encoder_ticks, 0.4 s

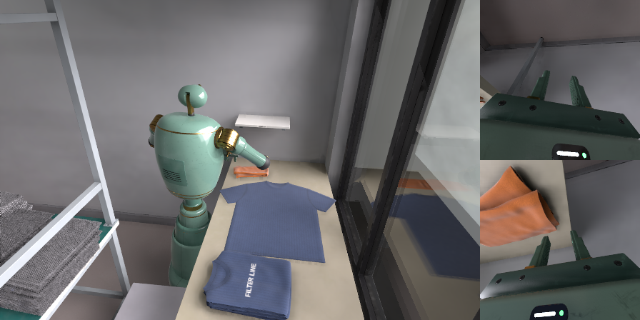R joints 48 29 -71 121 61 -107 92, 420 -60 903, 44 16 -88, -33 94 1, 40. L joints 38 44 -81 128 53 -105 116, 318 159 813, 31 1 -95, -2 100 0, 39. Torso joints 364. Base. Camera -1191 -948 1877, 79 40 -47, 46 -89 1
2594,2380,1242,3425,2739,831,3097,40,2477,2550,1130,3503,2655,857,3364,39,364,0,0,2048

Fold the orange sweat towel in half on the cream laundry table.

2594,2387,1245,3416,2736,849,3079,40,2477,2550,1130,3502,2655,857,3364,39,364,0,0,2048
